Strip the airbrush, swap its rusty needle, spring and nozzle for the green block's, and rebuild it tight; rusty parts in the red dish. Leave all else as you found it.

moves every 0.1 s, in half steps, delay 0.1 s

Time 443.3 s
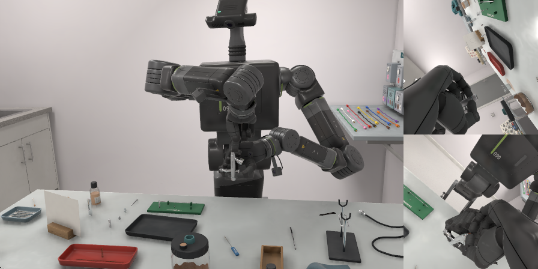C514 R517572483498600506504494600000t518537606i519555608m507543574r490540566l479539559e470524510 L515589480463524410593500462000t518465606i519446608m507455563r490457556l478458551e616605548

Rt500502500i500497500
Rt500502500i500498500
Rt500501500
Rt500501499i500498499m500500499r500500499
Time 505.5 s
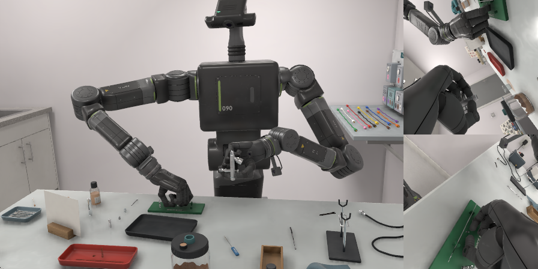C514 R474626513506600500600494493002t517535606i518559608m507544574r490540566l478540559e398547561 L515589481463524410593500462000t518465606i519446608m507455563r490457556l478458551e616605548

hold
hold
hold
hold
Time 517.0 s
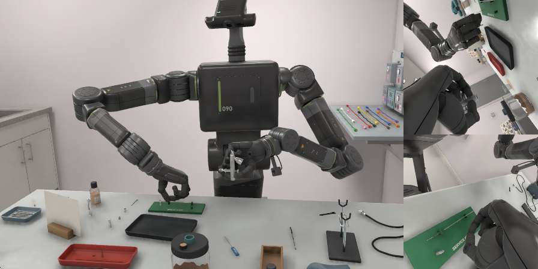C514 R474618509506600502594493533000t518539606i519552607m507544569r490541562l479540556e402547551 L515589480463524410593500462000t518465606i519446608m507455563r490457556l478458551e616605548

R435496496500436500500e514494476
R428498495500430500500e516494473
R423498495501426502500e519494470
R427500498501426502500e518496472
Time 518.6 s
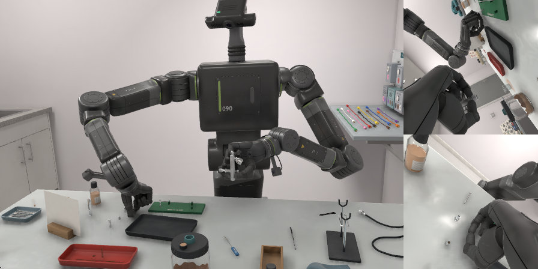C514 R442628507501600506521494598000t518539606i519552607m507544569r490541562l479540556e410550540 L515589480463524410593500462000t518465606i519446608m507455563r490457556l478458551e616605548

hold
R503498501
hold
Ri500499500
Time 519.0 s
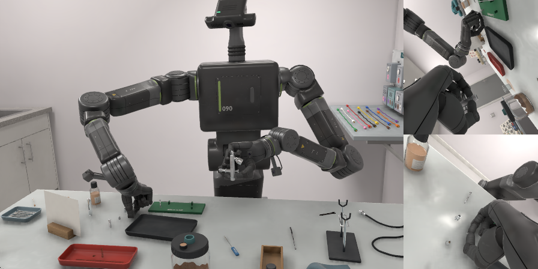C514 R442628507501600506521494598000t518539606i519552607m507544569r490541562l479540556e410550540 L515589480463524410593500462000t518465606i519446608m507455563r490457556l478458551e616605548

hold
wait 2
R502496504t500502499
hold
hold
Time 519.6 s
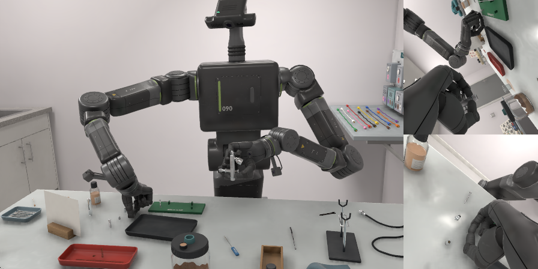C514 R443628507501600506521494598000t518539606i519552607m507544569r490541562l479540556e410550540 L515589480463524410593500462000t518465606i519446608m507455563r490457556l478458551e616605548

Ri500498499
hold
hold
Rt500501500i500499500
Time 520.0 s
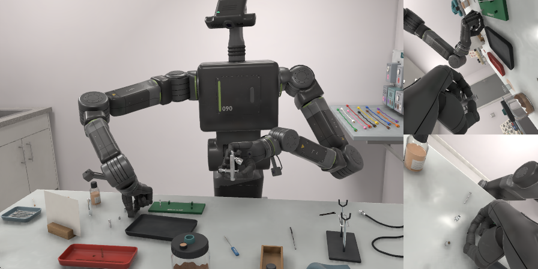C514 R443628507501600506521494598000t517539606i519551607m507544569r490541562l479540556e410550540 L515589480463524410593500462000t518465606i519446608m507455563r490457556l478458551e616605548

R503496501t500498500i499504500m499500502r500500502l500500502
Rt500495501i499508500m499499504l500499503
Rt500494501i499509500l500499504
Rt500495500m500500502r499500502l500500502
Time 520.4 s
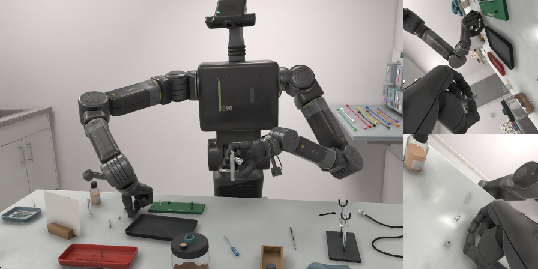C514 R443628507501600506521494598000t517537606i519555607m506543571r490541563l478539557e410550540 L515589480463524410593500462000t518465606i519446608m507455563r490457556l478458551e616605548

Rm500501502
Rr500500502
hold
Rr500499501
hold
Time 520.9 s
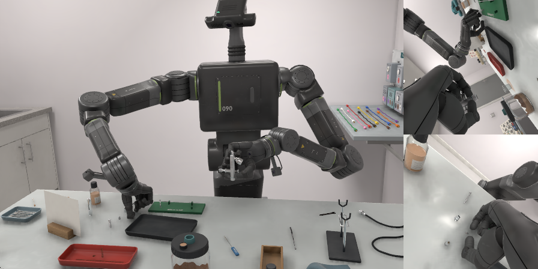C514 R443628507501600506521494598005t517533606i518561608m506544574r490540566l478539559e410550540 L515589480463524410593500462000t518465606i519446608m507455563r490457556l478458551e616605548

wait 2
R501494502
R501490502
R503484501500502500500
R503478503500504500500e496486502
R501476502500516500500
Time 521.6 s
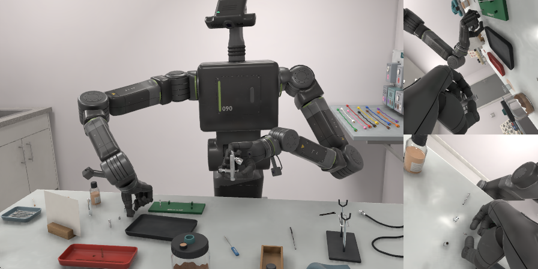C514 R443626507502600506521494598005t517533606i518561608m506544574r490540566l478539559e410549541 L515589480463524410593500462000t518465606i519446608m507455563r490457556l478458551e616605548

R499478503500536500500
R499484503500560500500
R499492503498582501500
R497496503498596501500e460492564
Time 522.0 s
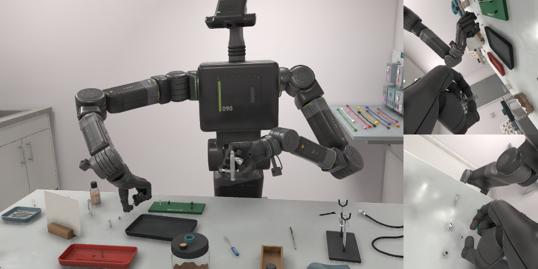C514 R442622507503600505551494586005t517533606i518561608m506544574r490540566l478539559e406547545 L515589480463524410593500462000t518465606i519446608m507455563r490457556l478458551e616605548

R497496503500600500500
R499496503499602498500
R499498503499602498500
R499498503500602500500
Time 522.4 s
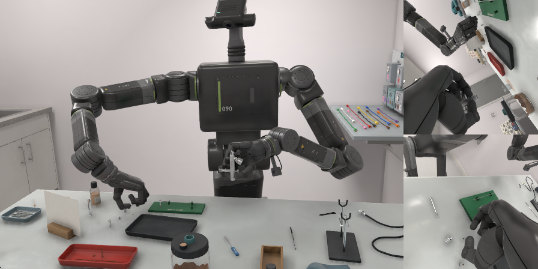C514 R442622507505600502595494531005t517533606i518561608m506544574r490540566l478539559e398546560 L514589480463524410593500462000t518465606i519446608m507455563r490457556l478458551e616605548

R499498503498600501500
R499498503498598501500
R499498503498594501500
R501498502500584500500
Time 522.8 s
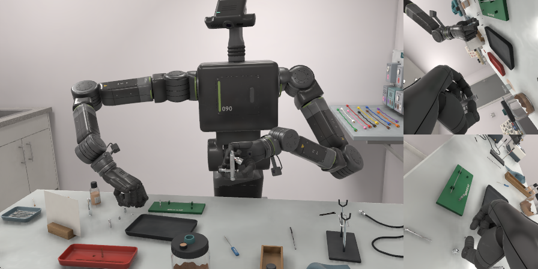C514 R441622507504600498592495461005t517533606i518561608m506544574r490540566l478539559e393544579 L515589481463524410593500462000t518465606i519446608m507455563r490457556l478458551e616605548

R503496501499568498500
R502498499499556498500
R500498500500550500500
R501498502500550500500
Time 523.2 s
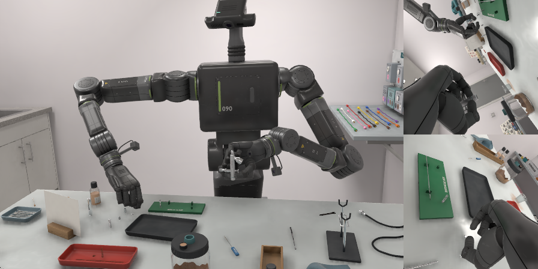C514 R440622507504600496564495424005t517533606i518561608m506544574r490540566l478539559e392542589 L515589481463524410593500462000t518465606i519446608m507455563r490457556l478458551e616605548

R503498501500550500500
R502498499500550500500
R500498500500548500500
R499498498500550500500
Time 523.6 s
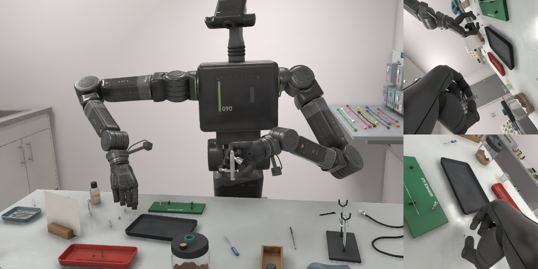C514 R440622507502600495534495406005t517533606i518561608m506544574r490540566l478539559e392541591 L515589481463524410593500462000t518465606i519446608m507455563r490457556l478458551e616605548

R499502498501558502500
R501504497499568503500
R501506497498560501500
R501510497497540499500e503510463
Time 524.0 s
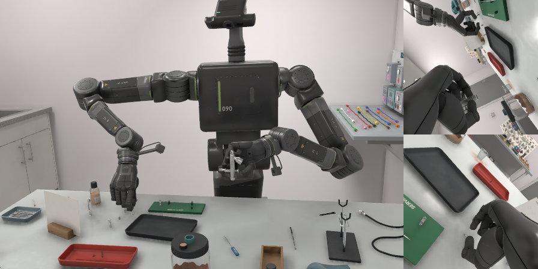C514 R440623507499600495493495400005t517533606i518561608m506544574r490540566l478539559e392543587 L515589481463524410593500462000t518465606i519446608m507455563r490457556l478458551e616605548

R501512497500520500500e501502473
R502510499500508500500 Lt504480488i505520483
hold
hold
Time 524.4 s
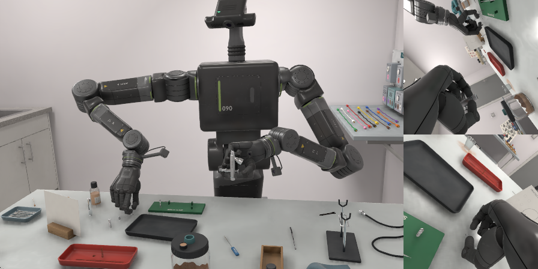C514 R440625507499600494479494402005t517533606i518561608m506544574r490540566l478539559e393544582 L515589481463524410593500462000t519465606i519446608m507455563r490457556l478458551e616605548

hold
R502500499
R502504499
R501506497
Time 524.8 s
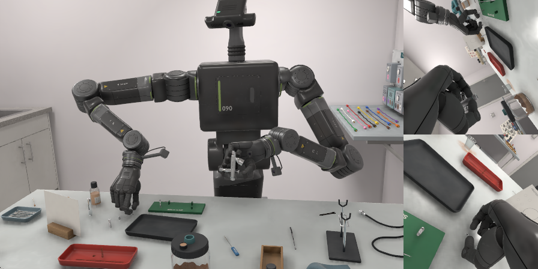C514 R440626507499600494479494402005t517533606i518561608m506544574r490540566l478539559e393544582 L515589481463524410593500462000t520465606i519446608m507455563r490457556l478458551e616605548

R501508497499500503500
R501506497
R502506499
hold
